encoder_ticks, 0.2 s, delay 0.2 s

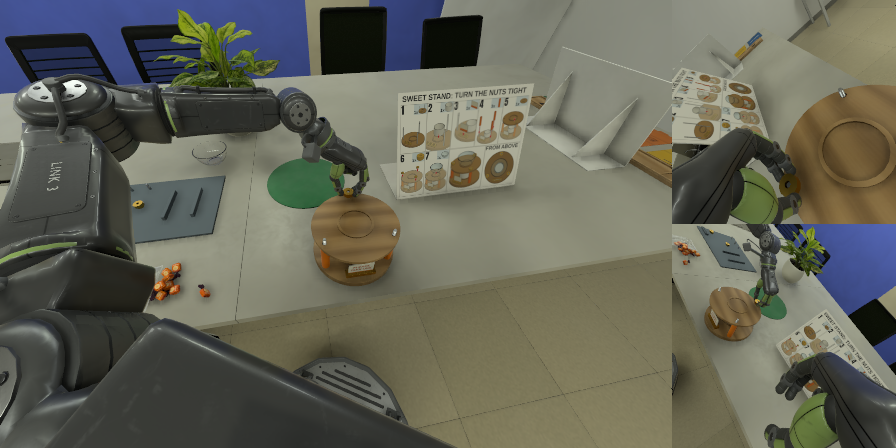R joints 130 67 -98 89 -54 89 151, 423 -320 345, -2 -2 -100, 51 86 -2, 36, tips 15 21 125, 23 72 125, 6 73 125, -10 40 66, -22 39 60. L joints 107 49 -109 100 110 -47 -17, 500 142 132, 0 1 -100, -48 88 1, 19, tips 16 -29 124, 25 -63 126, 6 -63 125, -10 -41 58, -21 -41 52. Torso joints 297. Base. Head 20 50. Camera 93 25 510, 60 22 -77, 34 -94 0
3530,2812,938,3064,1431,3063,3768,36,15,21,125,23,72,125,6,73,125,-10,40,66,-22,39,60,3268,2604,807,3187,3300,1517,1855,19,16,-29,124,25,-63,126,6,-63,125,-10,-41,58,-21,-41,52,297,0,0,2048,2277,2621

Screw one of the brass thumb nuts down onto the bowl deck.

3531,2809,939,3059,1432,3065,3768,36,15,21,125,23,72,125,6,73,125,-10,40,65,-21,39,60,3151,2493,948,2924,3539,1191,1232,4,17,-44,120,23,-53,123,6,-57,123,-10,-41,57,-21,-42,51,295,0,0,2048,2277,2621
